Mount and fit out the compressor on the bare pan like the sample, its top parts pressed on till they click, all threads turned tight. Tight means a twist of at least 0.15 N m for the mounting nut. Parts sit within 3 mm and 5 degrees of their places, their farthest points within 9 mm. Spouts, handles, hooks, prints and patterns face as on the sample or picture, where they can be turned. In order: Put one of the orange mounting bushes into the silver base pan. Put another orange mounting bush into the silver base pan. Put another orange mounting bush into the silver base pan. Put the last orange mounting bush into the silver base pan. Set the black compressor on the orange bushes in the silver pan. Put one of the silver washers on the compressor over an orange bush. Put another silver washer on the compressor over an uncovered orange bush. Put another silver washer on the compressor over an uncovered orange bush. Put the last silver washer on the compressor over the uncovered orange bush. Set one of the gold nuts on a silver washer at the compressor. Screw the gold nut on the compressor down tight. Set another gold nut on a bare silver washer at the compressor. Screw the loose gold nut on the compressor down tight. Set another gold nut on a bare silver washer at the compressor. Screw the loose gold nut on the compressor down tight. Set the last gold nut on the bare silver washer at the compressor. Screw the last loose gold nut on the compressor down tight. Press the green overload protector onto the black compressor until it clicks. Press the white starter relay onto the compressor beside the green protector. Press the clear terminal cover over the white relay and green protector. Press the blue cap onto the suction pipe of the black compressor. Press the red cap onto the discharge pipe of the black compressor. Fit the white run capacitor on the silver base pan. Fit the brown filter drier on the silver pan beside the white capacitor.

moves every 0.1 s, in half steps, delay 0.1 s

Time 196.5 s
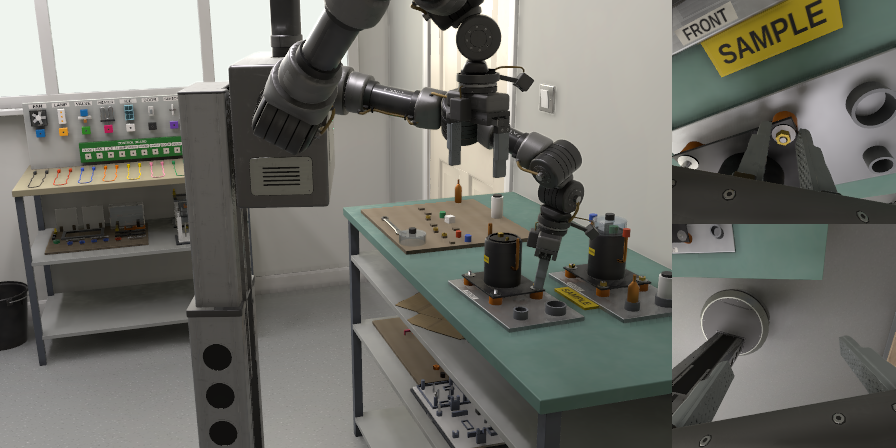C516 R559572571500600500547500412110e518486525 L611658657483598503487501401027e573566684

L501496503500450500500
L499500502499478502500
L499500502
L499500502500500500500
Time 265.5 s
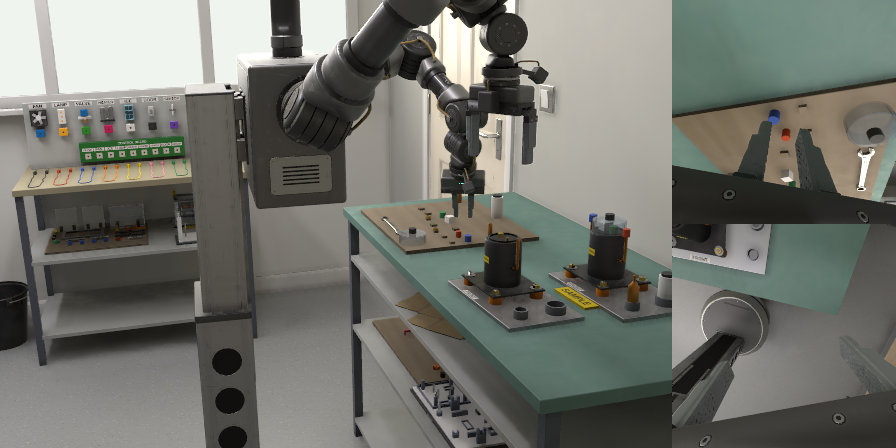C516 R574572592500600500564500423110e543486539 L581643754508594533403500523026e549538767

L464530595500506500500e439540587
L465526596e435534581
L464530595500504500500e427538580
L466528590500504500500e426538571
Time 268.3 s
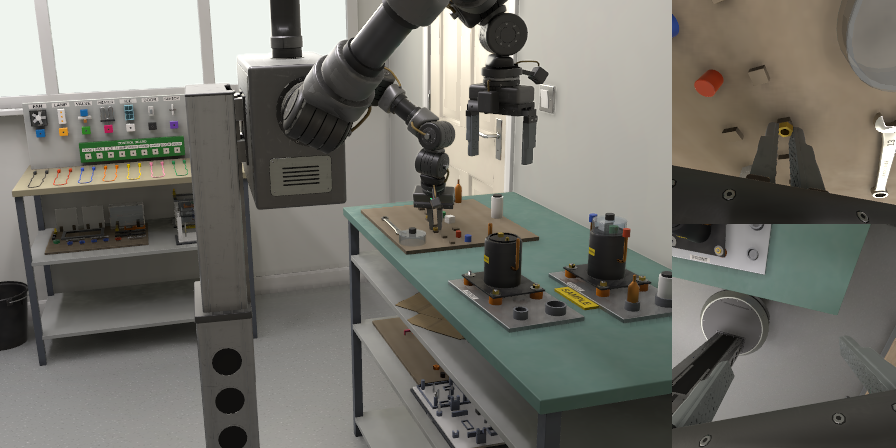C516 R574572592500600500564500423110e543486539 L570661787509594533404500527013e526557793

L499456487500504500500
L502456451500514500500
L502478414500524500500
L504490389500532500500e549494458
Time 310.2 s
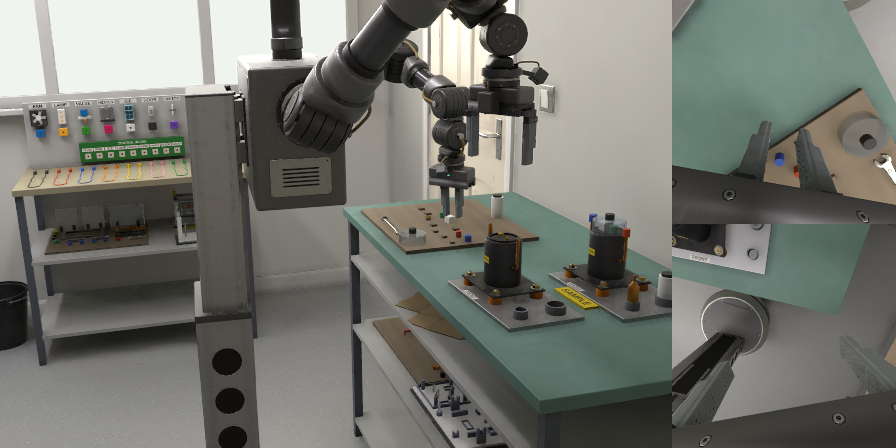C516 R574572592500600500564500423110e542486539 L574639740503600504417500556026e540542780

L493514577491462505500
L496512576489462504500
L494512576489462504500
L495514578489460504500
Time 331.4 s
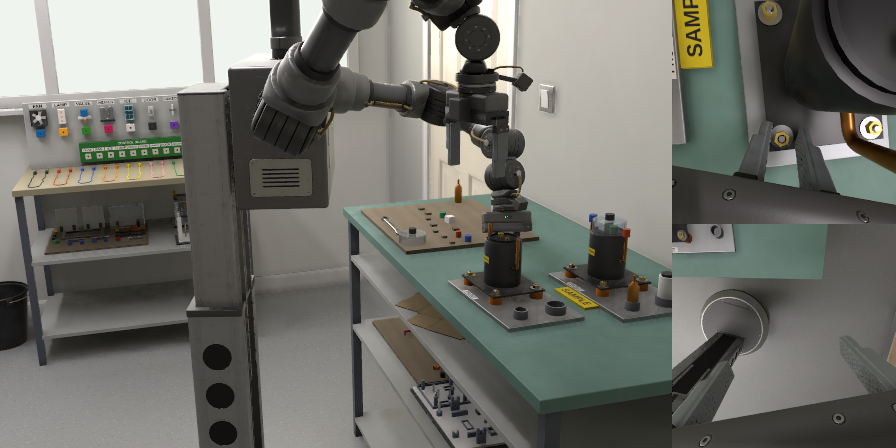C516 R559572570500600500547500412110e518486525 L601657686501594466400501500013e567568756

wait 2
L499502502500500500497
L499502502500500500497
L499502502500500500497
L499502502500502500506
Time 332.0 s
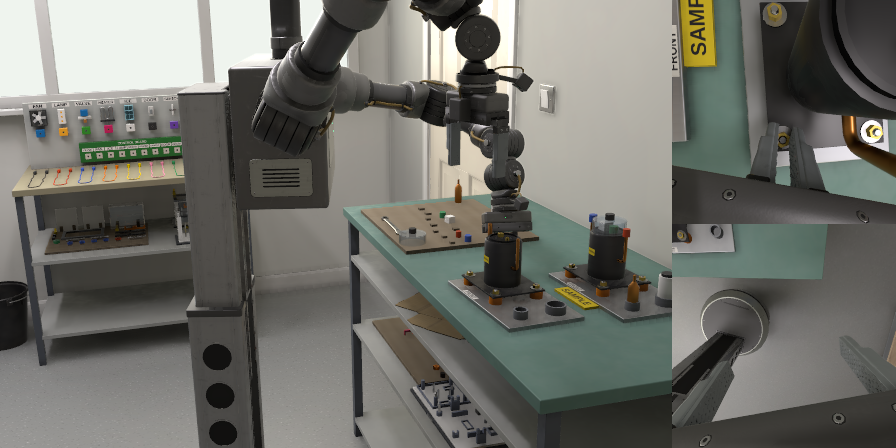C516 R559572570500600500547500412110e518486525 L601657686501594465400501499013e567568756

hold
hold
L496502500502546501500
L493502501502590501500
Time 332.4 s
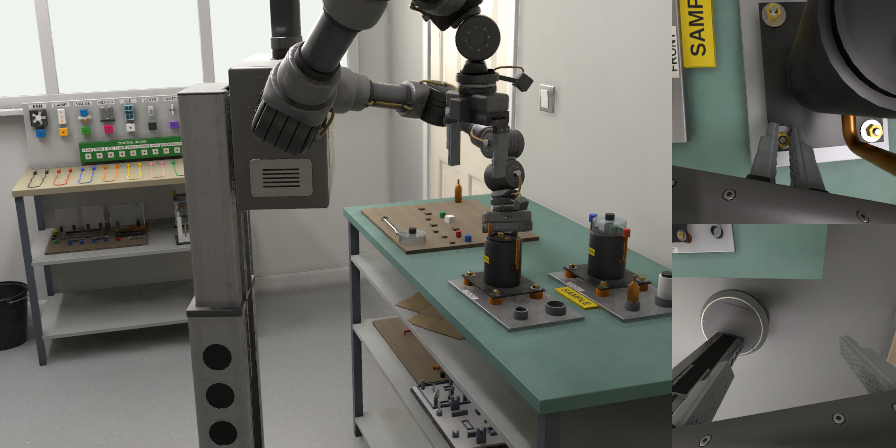C516 R559572571500600500547500412110e518486525 L601657686497594465400501509013e568567755

L492502503502618501500e545460410
L494502504500616500500
L494502504501602498500
L496502505501580498514
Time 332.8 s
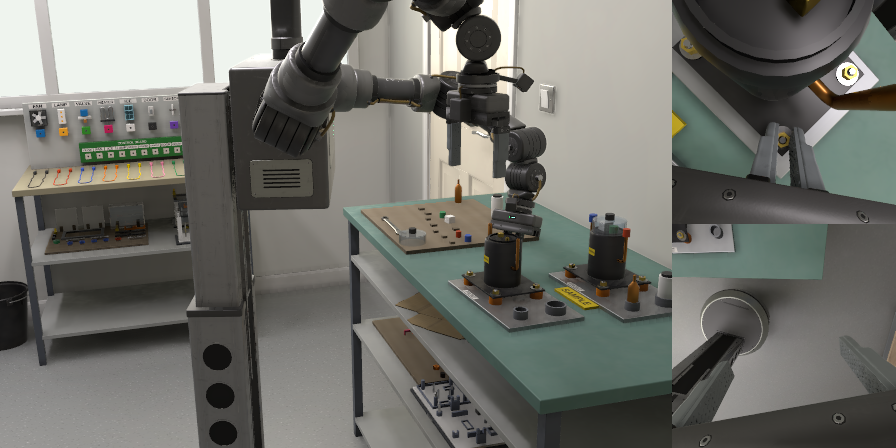C516 R559572570500600500547500412110e518486525 L600657687474594478435500576013e576560737

L497502503501550498500
L499502502500516500500
L501502498500460500500
L503500497500412500500e476522587
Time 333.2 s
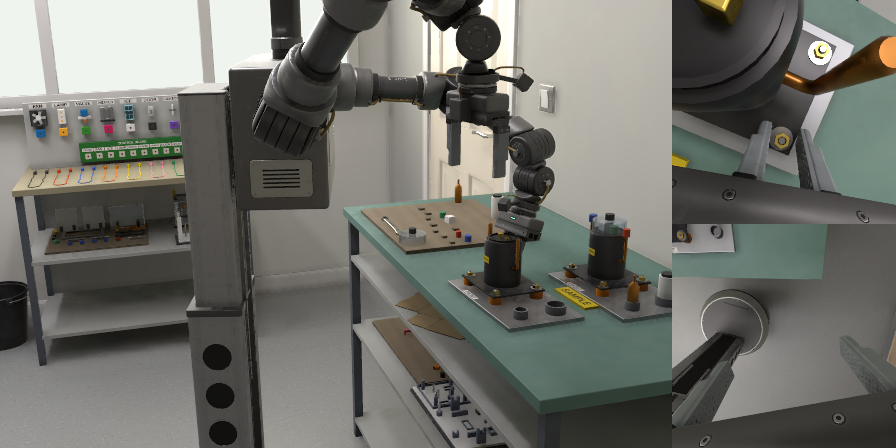C516 R559572570500600500547500412110e518486525 L599657686471594481445500583027e577559733

L503500499500386500500
L505498498498384499500
L505498498498398499500
L505498498500418500483
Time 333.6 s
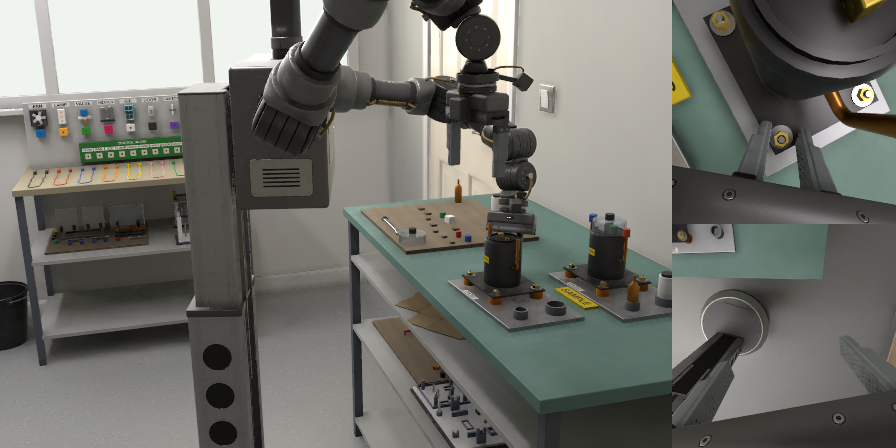C516 R559572571500600500547500412110e518486525 L600657687493594466402500522027e569566752

L503500497500450500500
L501500498500486500500
L498500499500540500500
L493500501500588500500e536466441
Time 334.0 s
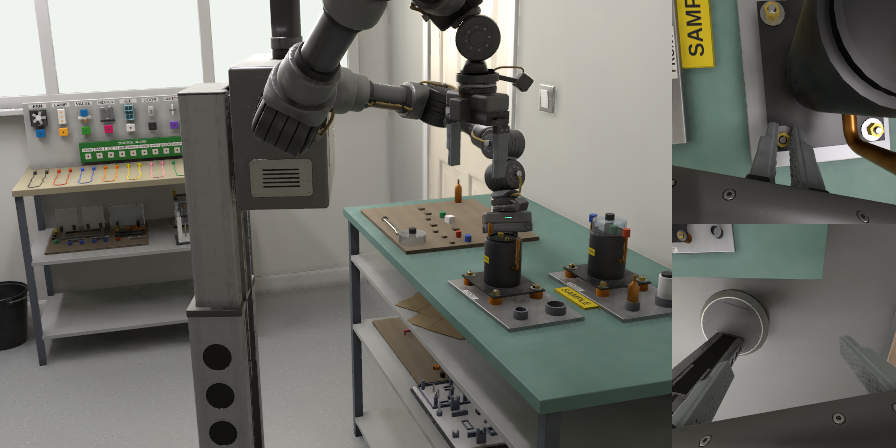C516 R559572571500600500547500412110e518486525 L601657686497594466401500511013e568568754

L493500501500612500500
L492500503500616500497
L494500504500600500497
L497500503501582498514
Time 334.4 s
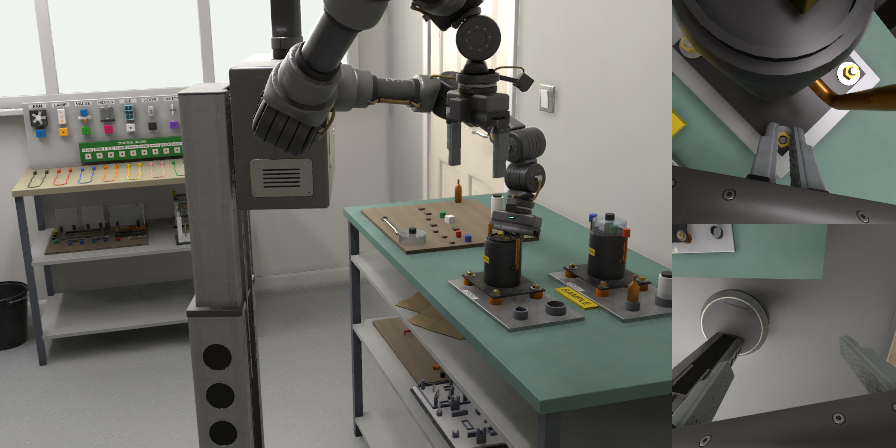C516 R559572570500600500547500412110e518486525 L600657687474594477435500576013e576560737

L497500503501550498500
L497500501501516498500
L500500500500460500500
L503500497500412500500
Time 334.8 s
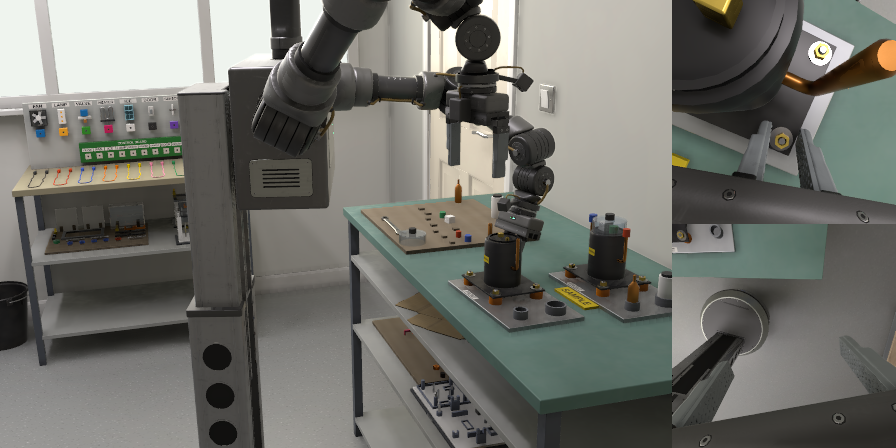C516 R559572570500600500547500412110e518486525 L599657686472594481445500584027e577559733

L504502500500386500500e464536609
L506500501500384500500
L505498498498398499500
L504498495498418499483
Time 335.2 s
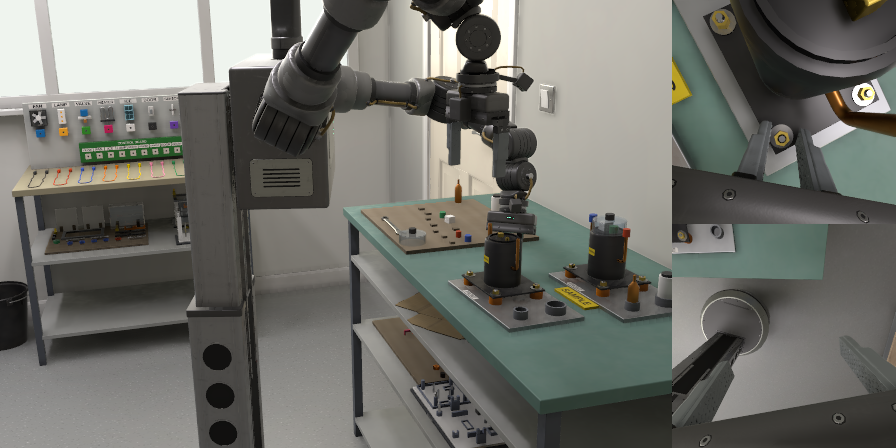C516 R559572571500600500547500412110e518486525 L600657687493594467403500522027e569566752

L503498497500450500500
L501500498499486502500
L498500499499540502500
L493502501500588500500e533468444
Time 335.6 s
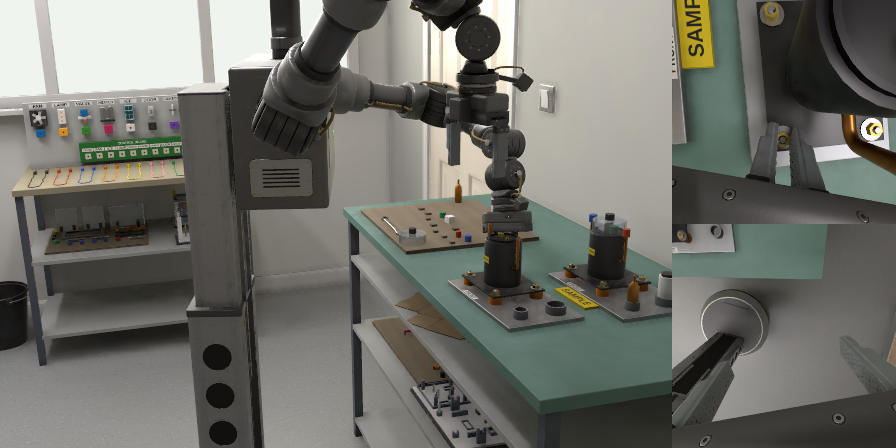C516 R559572571500600500547500412110e518486525 L601657686496594466401500510013e568568754

L492502503500614500500
L492502503500616500497
L494502504501604498497
L496502505501582498513
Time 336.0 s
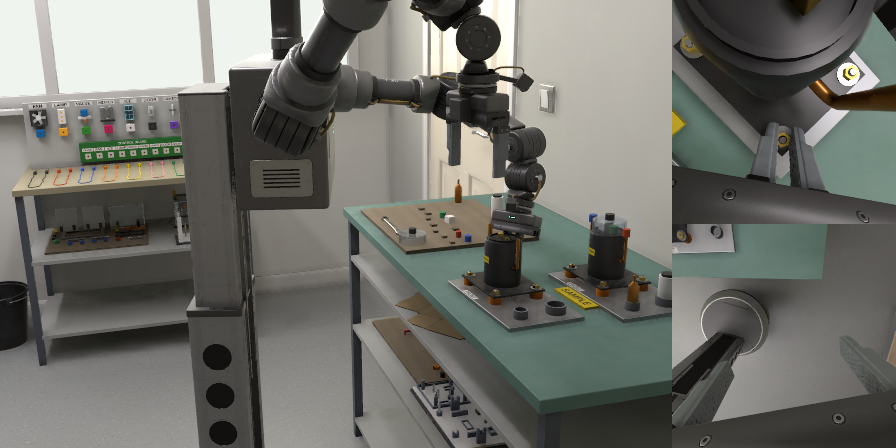C516 R559572570500600500547500412110e518486525 L600657687474594477435500576013e576560737

L497502503501550498500
L497502501500514500500
L501500498500460500500
L503500497500414500500e476522586
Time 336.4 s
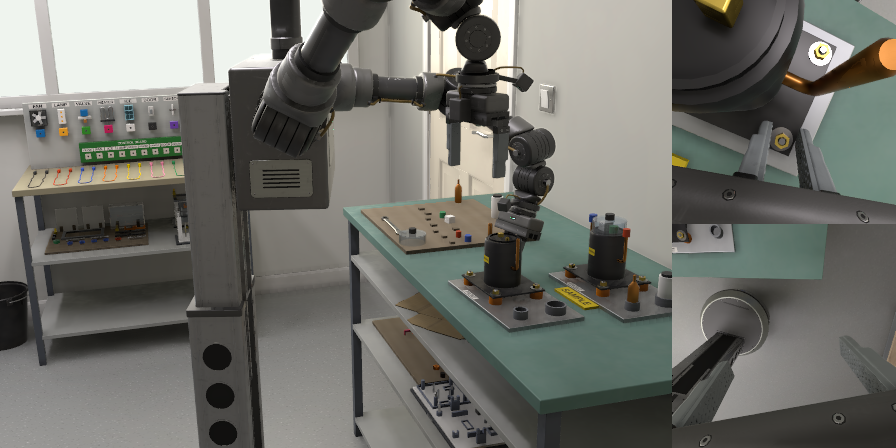C516 R559572570500600500547500412110e518486525 L599657686471594481445500584026e576560733

L505500498500386500500
L507498499500384500500
L504498500500396500500
L505498498500418500483
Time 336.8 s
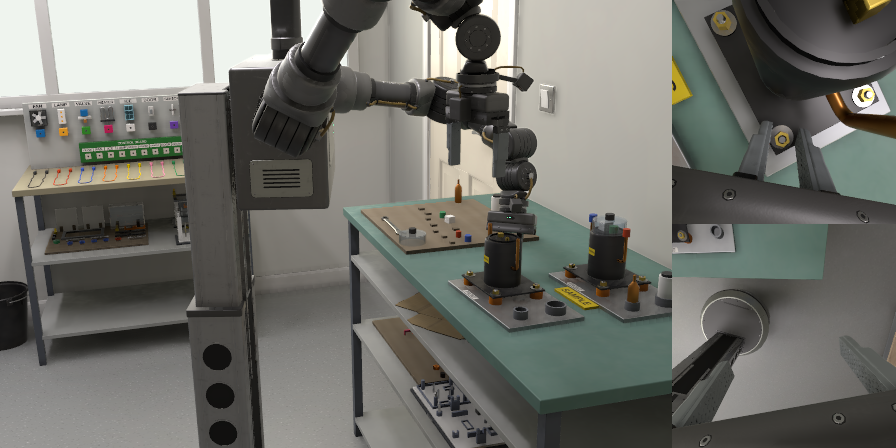C516 R559572571500600500547500412110e518486525 L600657686492594467403500523026e569567752

L503500497500450500500
L501502498500478500500
hold
hold
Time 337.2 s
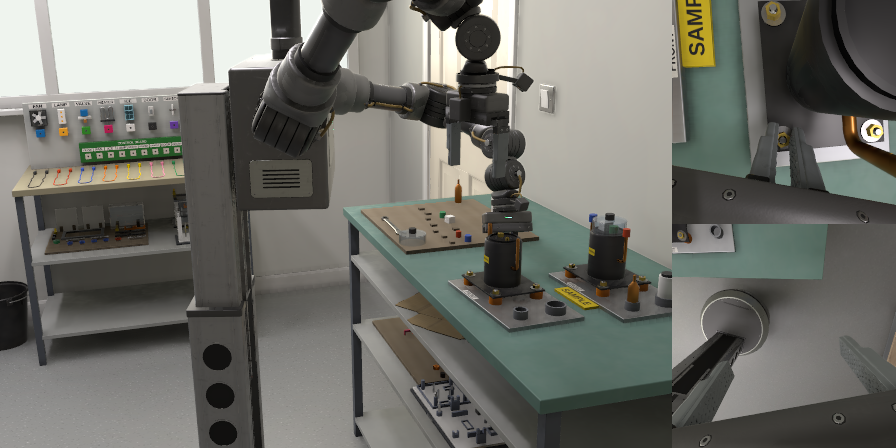C516 R559572571500600500547500412110e518486525 L601657686500594466400500500013e567569756

L499500502500500500500
hold
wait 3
L496502500500546500500e515478476
L493502501500592500500
